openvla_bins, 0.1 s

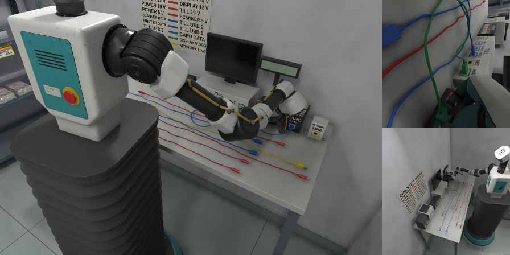R 353 -38 1183, 36 31 88, -87 -22 43, 5, tips 17 34 124, 15 63 125, 7 45 62, -10 43 56, -22 42 51. Base. Camera 695, 3 -81 -59

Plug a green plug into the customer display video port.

128 129 130 128 128 128 0 127 127 129 128 128 128 128 128 128 128 128 128 128 128 128 128 128 128
